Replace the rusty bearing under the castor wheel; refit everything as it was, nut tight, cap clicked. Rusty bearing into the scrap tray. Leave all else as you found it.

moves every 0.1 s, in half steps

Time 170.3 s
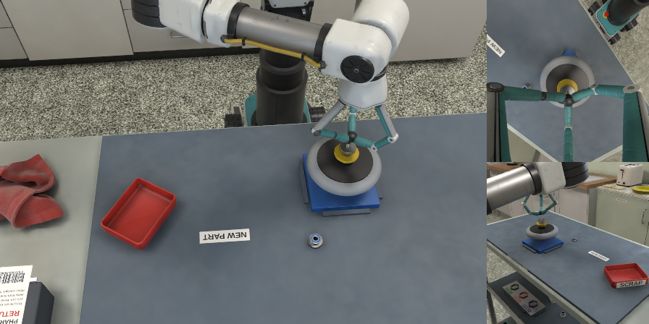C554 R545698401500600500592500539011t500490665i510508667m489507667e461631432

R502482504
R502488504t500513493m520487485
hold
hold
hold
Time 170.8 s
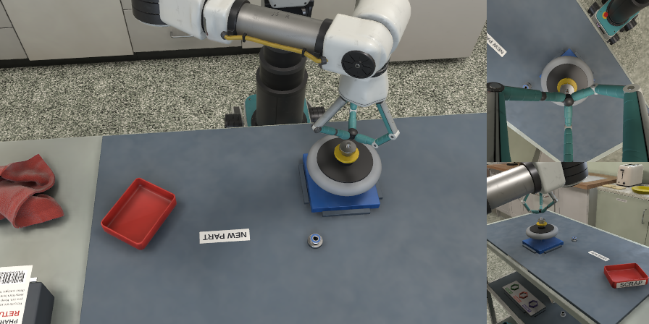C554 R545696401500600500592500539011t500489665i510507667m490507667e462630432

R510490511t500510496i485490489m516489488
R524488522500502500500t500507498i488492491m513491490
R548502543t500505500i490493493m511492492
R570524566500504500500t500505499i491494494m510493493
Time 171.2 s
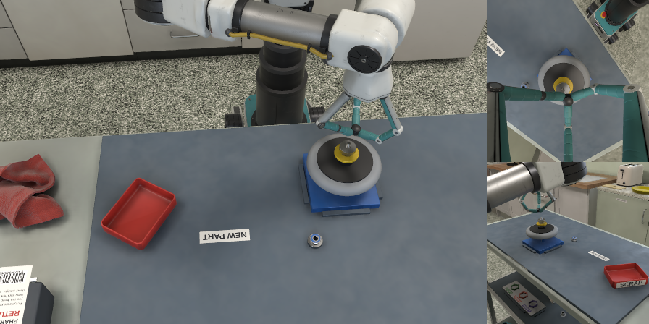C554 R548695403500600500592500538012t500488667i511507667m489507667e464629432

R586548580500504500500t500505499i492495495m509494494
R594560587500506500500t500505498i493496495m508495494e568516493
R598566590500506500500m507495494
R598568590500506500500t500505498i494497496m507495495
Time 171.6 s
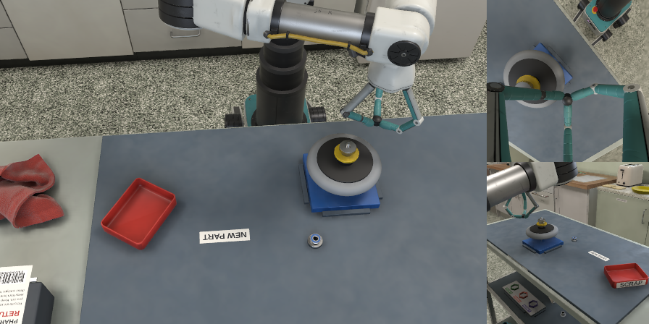C554 R560703415500600500593500536013t500487668i511506666m489506667e475631431

R595572589t500504498
R590578583500504500500i495497497m507496496
R570594566500504500500m506496496
R547608546500506500500
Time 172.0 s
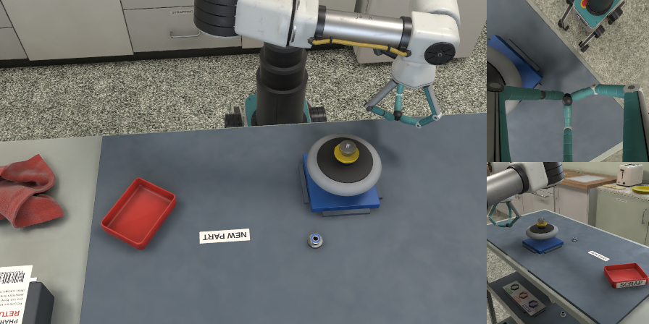C554 R577717430499600500594501533013t500487668i511507666m489506667e489636431

R523604524499506498500
R511588513
R503562505499504498500i496497497
R502538504
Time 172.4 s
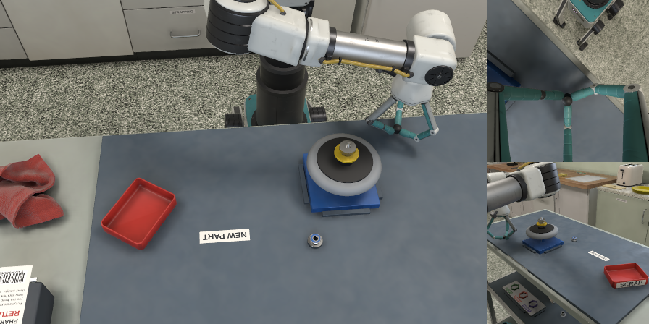C554 R580731433500600500595500531013t500487668i511507666m489506667e492645431

R501520502
hold
hold
R501500502
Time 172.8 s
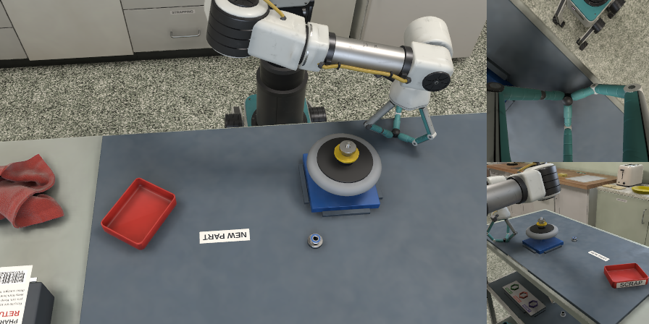C554 R580735433500600500595500530013t500487668i511507666m489506667e492646430

hold
hold
R501500502500502500500t500502499i498498499m503498498
R501500502500504500500t500499500i499500500m501500500
R501498502500502500500i501500500m499500500
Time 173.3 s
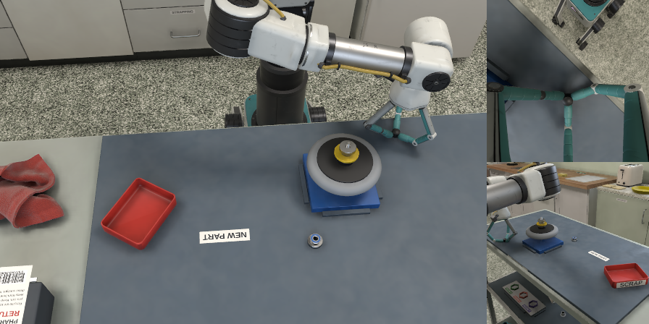C554 R580735433500600500596500529013t500487667i511507666m489507667e492646430

R501494502500500500500t500498500i502501500m498500500
R501482502t500497501i502501500m498501500
R503464501500502500500t500497500i503501500m498501500
R503440501500508500500t500492500i507504500m493504500
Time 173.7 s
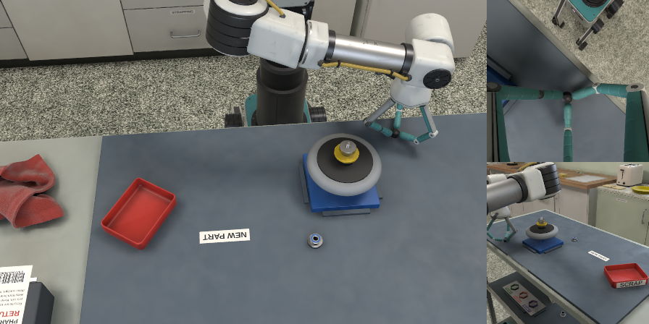C554 R580733433500600500596500529019t500484668i514508667m487508667e492645430

R500420500500512500500t500489500i511506501m489506500
R489406492500514500500i509505501
R474402479500514500500t500495500
R452406457500514500500
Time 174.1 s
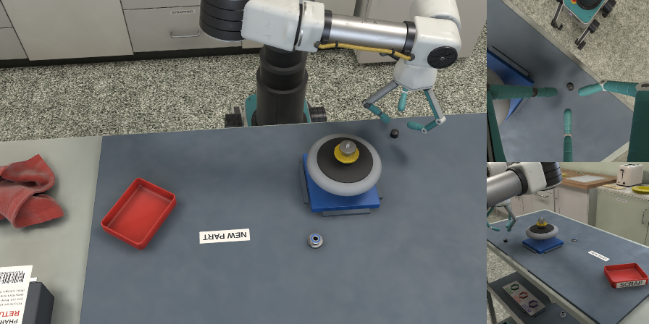C554 R577718430500600500598500521042t500472668i524514667m476514667e489638431

R432416438500514500500
R416424425500514500500
R412428421500514500500
R411430419501514502500
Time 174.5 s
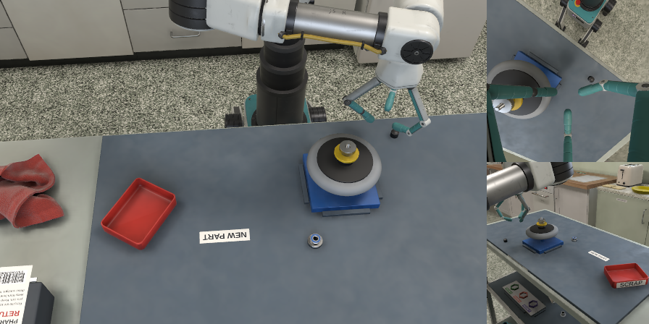C554 R564705418501600500599499513043t500472668i524514667m476514667e477632431

R410432417501514502500
R408444416501512502500
R408462418498512501500
R430504439498514501500
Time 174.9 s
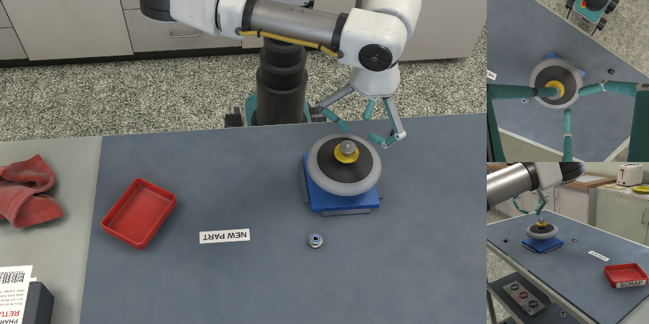C554 R551697406501600500600499507043t500472668i524514667m476514667e465629432

R456544461498514501500
R483562484501514502500
R497552495501512502500
R501530502498510501500
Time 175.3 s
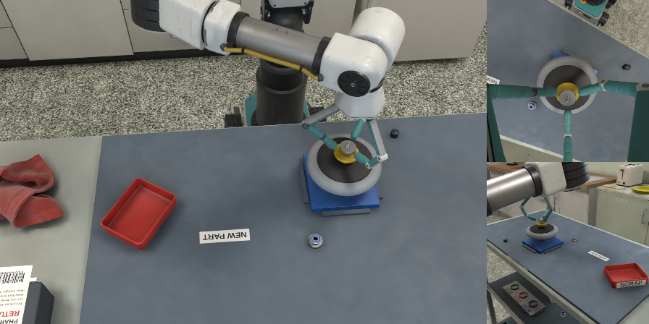C554 R545705401500600501600500498043t500472668i524514667m476514667e461633432

R502516504498506501500
hold
hold
hold
hold
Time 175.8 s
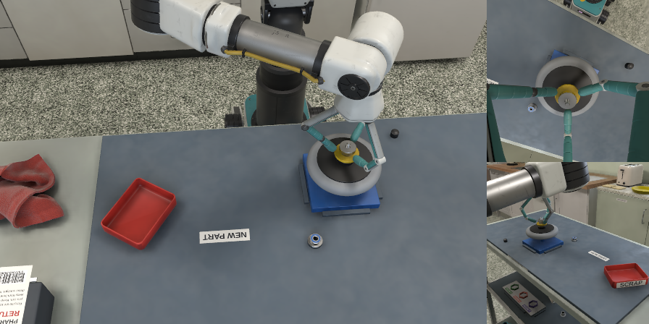C554 R545707401500600500600500496043t500472668i524514667m476514667e461633431

Rt500503500i498499500m502499500
Rt500505500i496498500m504498500
Rt500505500i496498500
Rt500505500i496498500m504498500
Rt500505500i496498500m504497500
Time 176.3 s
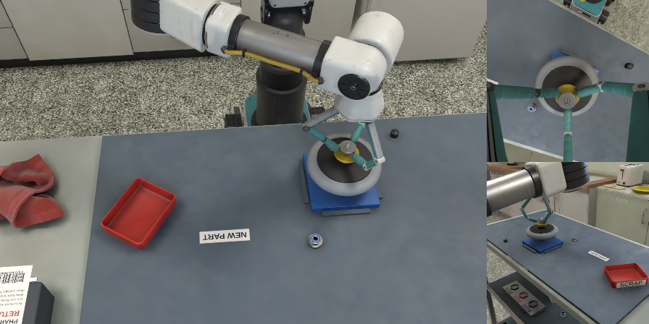C554 R545707401500600500600500496033t500478668i520512667m480512667e461633431

Rt500505500i496498500m504497500
Rt500500499i496498500m501500500
Rt500504497i497498498m503498498
Rt500511494i490494494m511493494
Rt500517490i483490489m518489489
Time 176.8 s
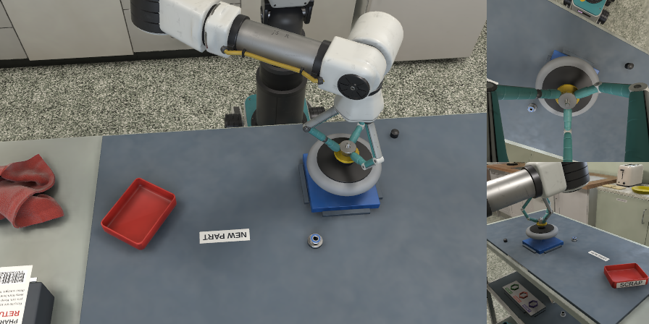C554 R545707401500600500600500496026t500481667i516510667m482510667e461633431

R504496503500498500500t500514493i487492492m515492492
R504496503500486500500i486491492m515492492
R504496503500468500500t500515492i485490491m517491490
R504496503500450500500t500517491i483489490m519489489
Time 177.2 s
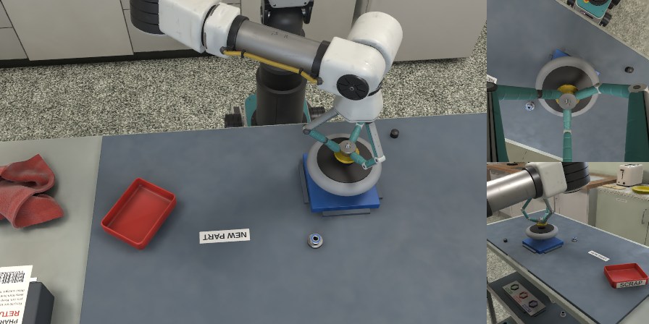C554 R545707401500600500600500506025t500481666i515511666m482509667e461634431

R504496503500434500500t500517490i482487489m521490488
R503496501500420500500i484486489
R504496503500408500500i485484489m522493488
R502496504498396501500i486482489m522496489
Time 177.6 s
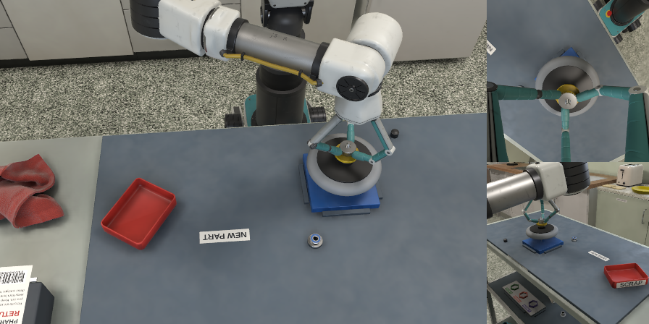C554 R545707401501600500588499548025t500482666i513514666m481505666e461635431

R502496504498392501500t500517491i487480489
R504496503498418501500i487480488m524498488
R504496505500452500500
hold
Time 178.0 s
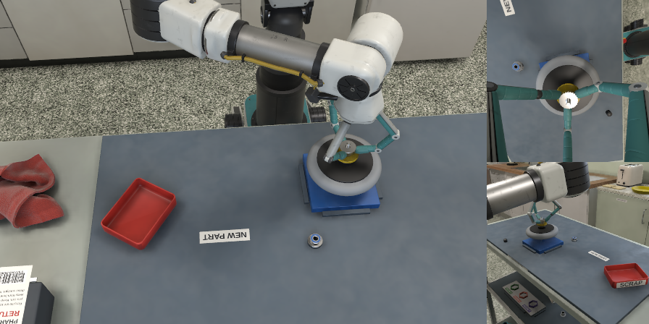C554 R545707400501600500560499580024t500482666i518509666m485509666e461637431

hold
Ri480487488m518492489
R498498505498500501500
hold
hold
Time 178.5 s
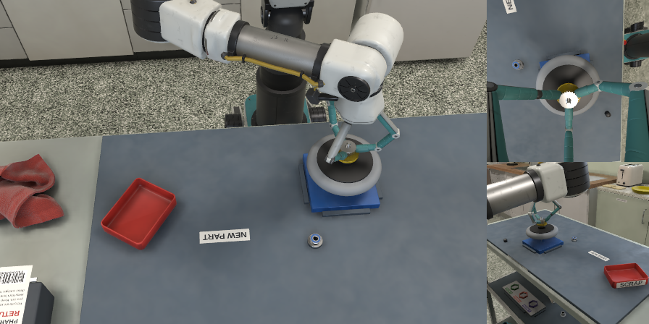C554 R545707400500600500559500581024t500482666i519509666m486510666e461637431

R499498507498458501500t500514493i482488489m515492491
R499496507500414500500t500512495i484490491m513493493e502500499
R499496507500378500500t500511495i485490492m512494494
R499498507500366500500t500511495i487490492m512496494
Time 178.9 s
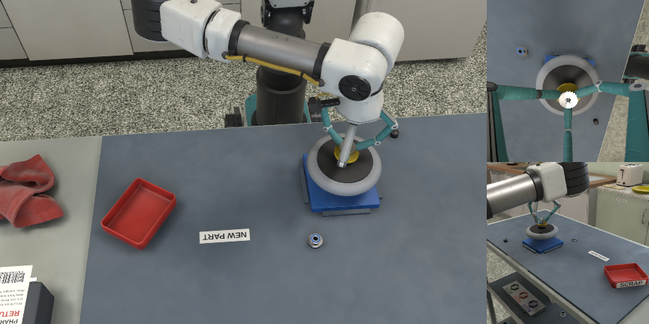C554 R545707401500600500526500596025t500481667i518509667m485509666e461637431

R499498507498362501500t500511495m511497494
R499498507498360501500t500510496i488491493
R498498505498360501500m510497495
R498498505500360500500
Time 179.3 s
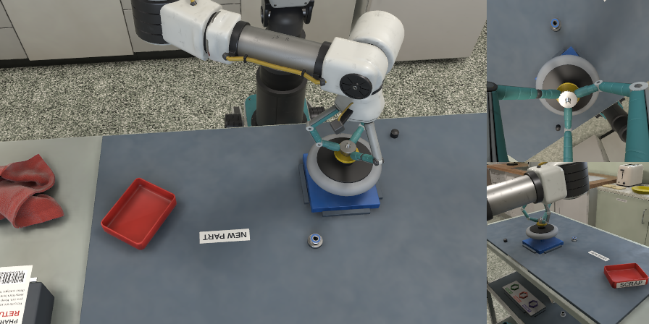C554 R545707401500600500451500587025t500480667i518509667m485509666e461638431

R498498505500362500500i488492493m509497495
R498498505500362500500
R500498504500362500500
R499498503500360500500
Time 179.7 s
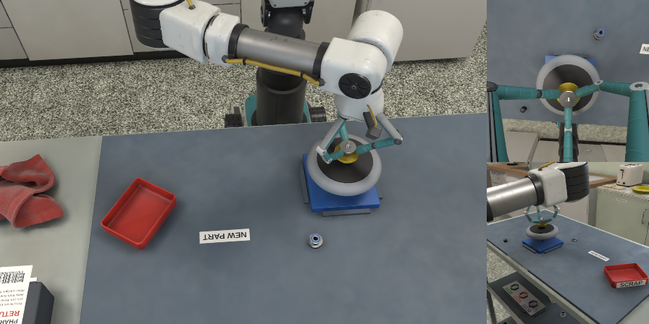C554 R545707401500600500407500537025t500481667i519509667m485509666e461640430

R499498503500360500500
R499498503500360500500
R499498503500362500500t500507497i489493495m507498497
R499498503500362500500t500506498i491494496m505498498
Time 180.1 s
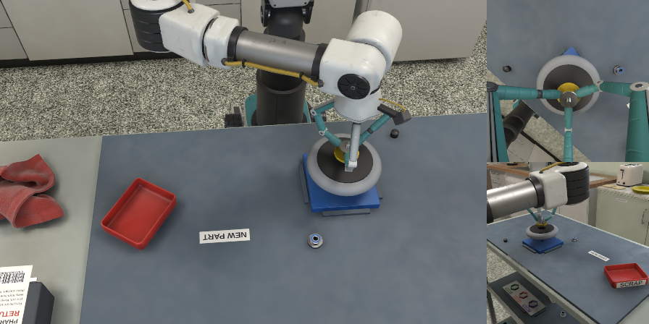C554 R544707401500600500413500451025t500481667i519510667m485510666e460642430

R499498503500362500500i491493495e496506500
R500498500500360500500i490493494
R500498500498360501500t500506497i488492494m506497497
R502498499498360501500t500507496i487491493m507497496
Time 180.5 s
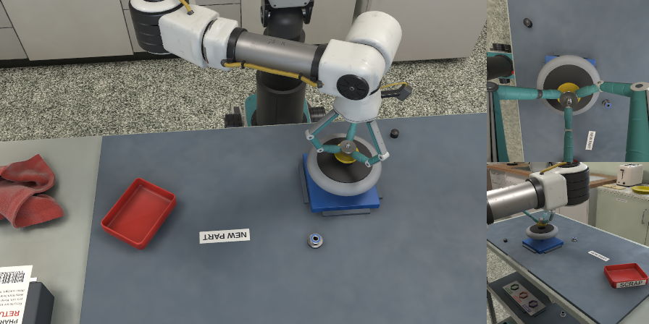C554 R544707401500600500472500404026t500481667i519510667m485510667e460643430

R503498501500362500500t500509495i487490492m509496495
R503498501500362500500t500505497i490492494m505498497
R503498501500362500500t500505498i491493495
R503498501500368500500i490493495m505498498
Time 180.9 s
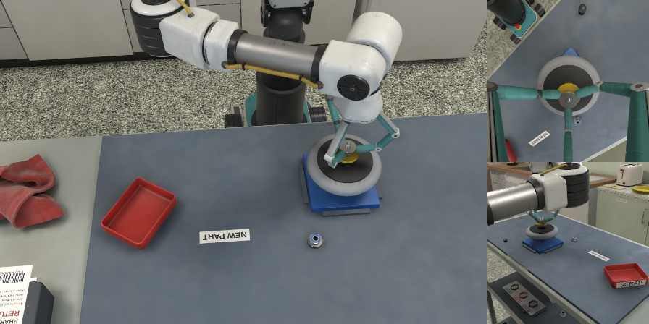C554 R544707400500600500548500412026t500481667i518510667m484510667e461644430

R503498501500404500500i490492494
R503498501500446500500
hold
hold
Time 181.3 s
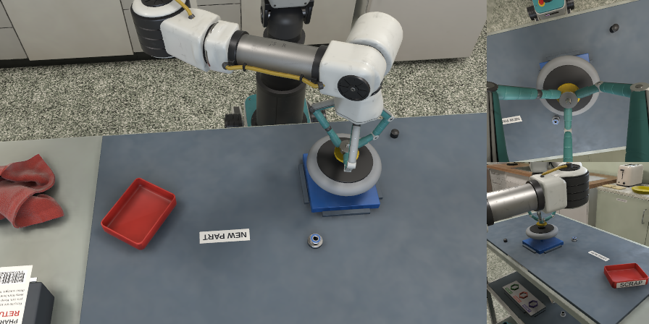C554 R544707400500600500580500440026t500481667i518510666m484509667e461644430

hold
hold
R502498504500504500500t500503499i495496498m503499499
R502498504500510500500t500499500i499500500m501500500
R502498504500526500500i501500500m499500500
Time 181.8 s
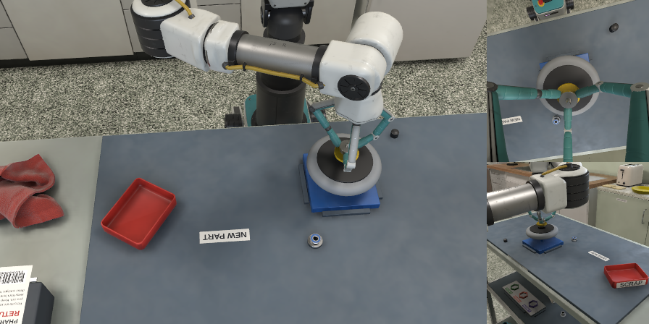C554 R544707400500600500578500438028t500480667i519511667m483510667e461644430

R502498504500546500500t500498500i501501500m499501500
R501498502500580500500t500498500i502501500m498501500e496492502
R501498502498612501500t500497500i502501500m498501500
R501498502498632501500t500495500i504503500m495503500
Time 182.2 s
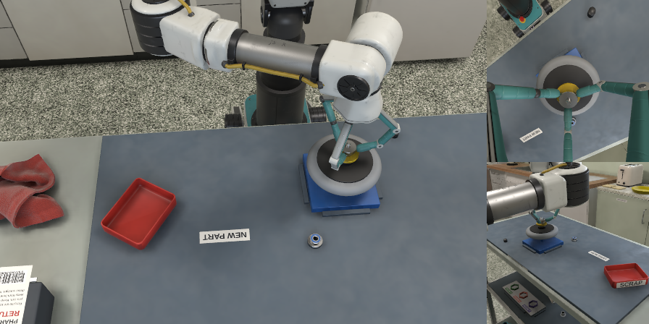C554 R544707400500600500542500409033t500477668i521512667m481511667e461643430

R504498503498642501500i503502500m496502500
R504498503500644500500i501501500
R504498503500646500500
R502498504500644500500
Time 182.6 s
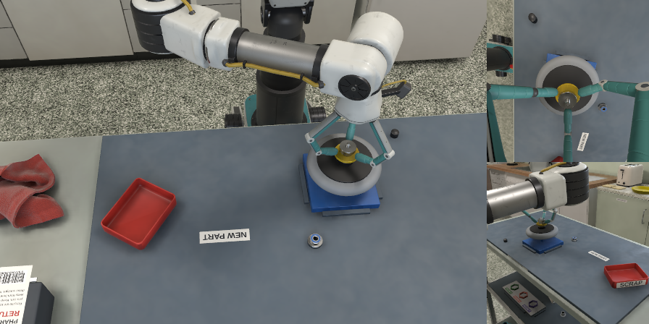C554 R544707400500600500473500404040t500473668i523514667m478513667e461642430

R502498504500644500500
R502498504500644500500
R501498502500646500500
R501498502498646501500
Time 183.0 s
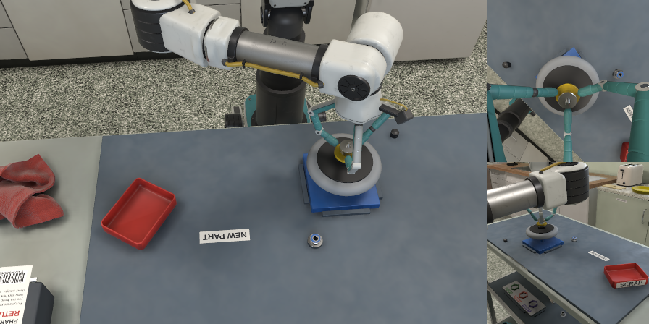C554 R544707401500600501407500463040t500473668i523513667m477513667e461642430

R501498502498646501500e496490502
R502498504498644501500
R504498503500644500500
R504498503500646500500
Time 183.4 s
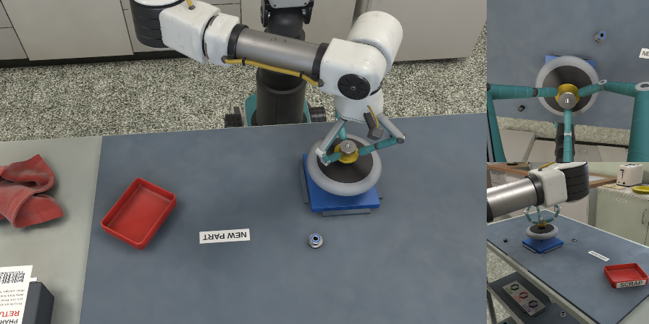C554 R544707401500600500409500542040t500473668i523513667m477513667e461640430

R504498503500646500500
R502498504500646500500
R502498504500644500500
R501498502500644500500e499486503
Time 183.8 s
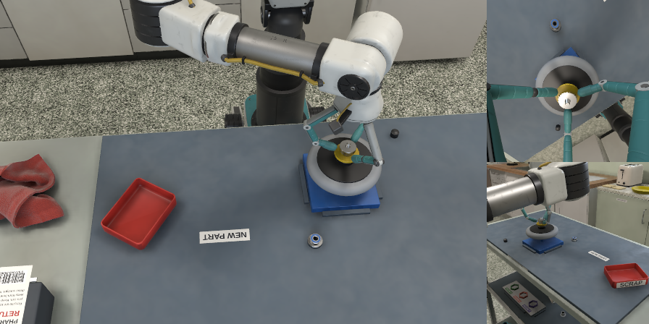C554 R545707401500600500469500595040t500473668i523513667m477513667e461639430

R501498502500644500500
R503496501500646500500
R502498504500646500500
R501498502500646500500
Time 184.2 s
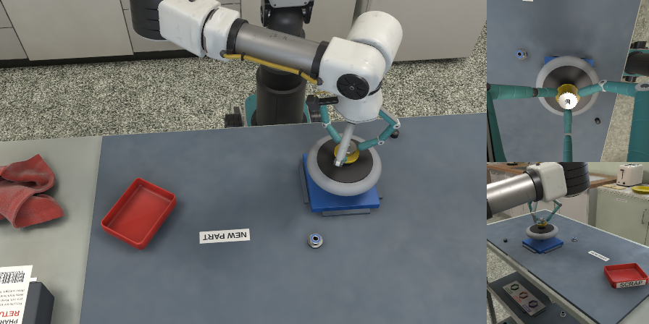C554 R544707401500600500548500588040t500473668i523513667m477513667e461636431

R502498504500644500500
R504496503500644500500
R502498504500638500500
R504498503501600502500
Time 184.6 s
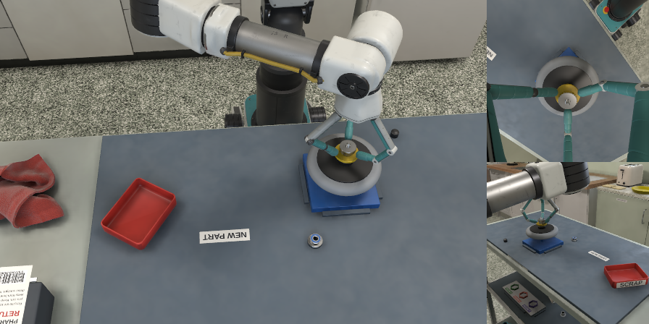C554 R545707401500600500596500527040t500473668i523513667m477513667e461635431

R501498502500556500500
hold
hold
hold
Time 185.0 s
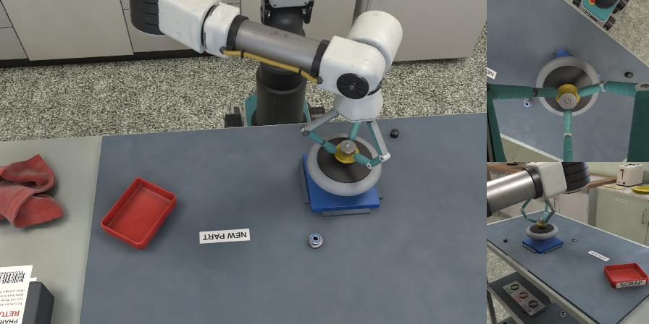C554 R544707401500600500599500511040t500473668i523513667m477513667e461634431

hold
R504498503500498500500t500505500i496498500m504498500
R502498504500496500500
R502498504500490500500t500505500i496498500m504498500
R502498504500484500500t500505500i496497500m504498500
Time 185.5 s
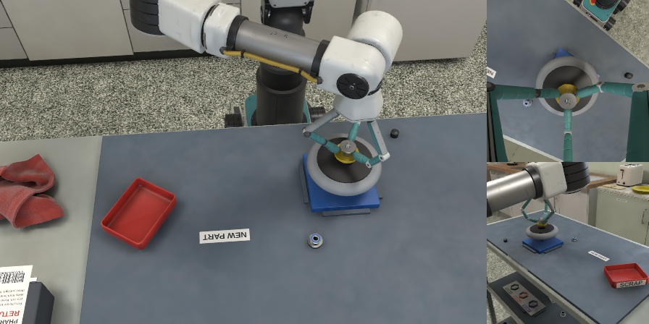C554 R545707401500600500599500513031t500478668i519511667m481511667e461634431

R501498502500466500500t500505500m500500501
R503498501500444500500t500500499i500500501
R504498503500412500500t500503497i497498498m505497497
R504498503498384501500t500506496i493496496m509495495
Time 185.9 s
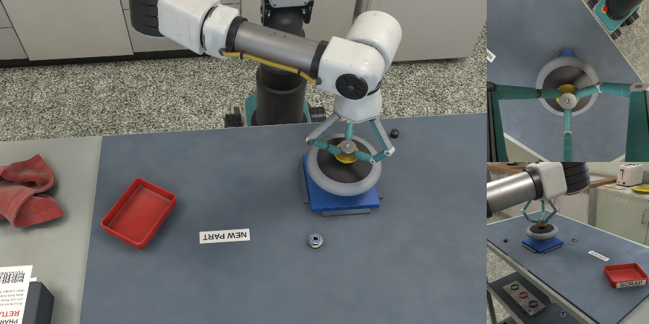C554 R545707401501600500592499539029t500479667i518511668m481511668e460635431

R504498503498368501500i494496496m507496496
R502498504498360501500i494496497m507497497
R502496504500358500500t500506497
R502496504500356500500t500507497i492495496m509496496e504504498
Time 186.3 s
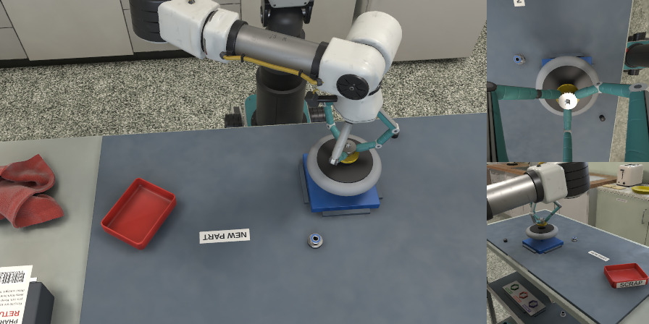C554 R545707401501600500539500592026t500480667i516510667m482510667e460637431

R502496504498356501500t500508496i491494495m510495495
R502496504498356501500t500509496m511495495
R502498504498356501500i491493495
R502496504500356500500
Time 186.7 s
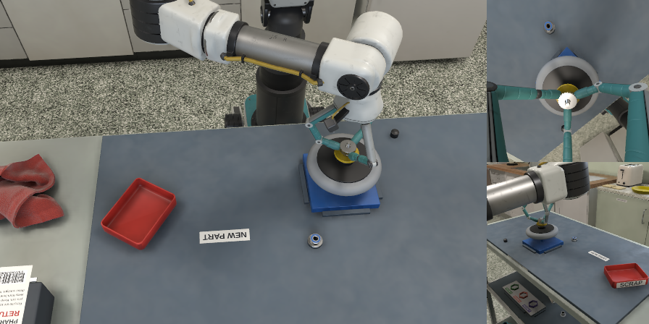C554 R545707401500600500461500592026t500481667i516510666m483509667e461638431

R502496504500356500500
R502496504500358500500
R502496504498358501500
R502496504498356501500
